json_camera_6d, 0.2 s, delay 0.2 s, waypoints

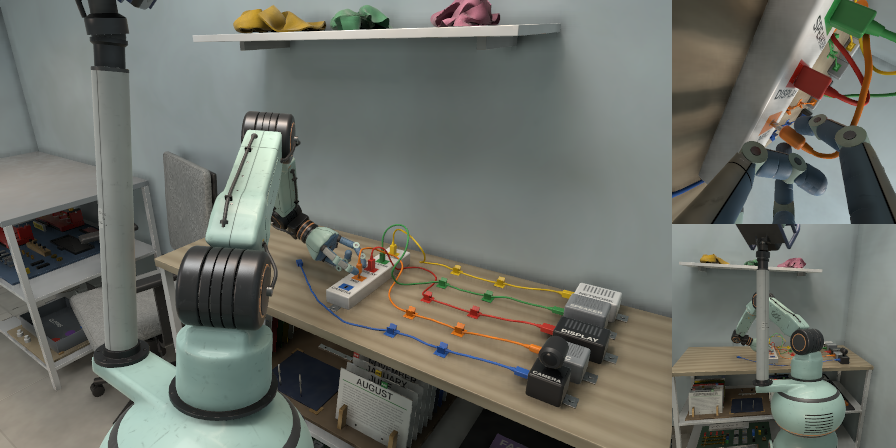R 50 116 1216, 76 58 -30, 32 -73 -60, 30, tips 0 29 103, 18 10 146, -18 10 147. Base. Camera 622, -3 -93 -37
{"arm": {"position": [0.050, 0.116, 1.216], "rotation": [0.569, -0.359, 0.739, 0.317, -0.734, -0.601], "gripper": 0.030, "thumb": [0.000, 0.029, 0.103], "index": [0.018, 0.010, 0.146], "middle": [-0.018, 0.010, 0.147]}, "base": [0.000, 0.000, 0.000]}

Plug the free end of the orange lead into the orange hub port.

{"arm": {"position": [0.052, 0.094, 1.209], "rotation": [0.599, -0.323, 0.733, 0.482, -0.586, -0.652], "gripper": 0.031, "thumb": [0.000, 0.029, 0.102], "index": [0.018, 0.010, 0.147], "middle": [-0.018, 0.010, 0.147]}, "base": [0.000, 0.000, 0.000]}
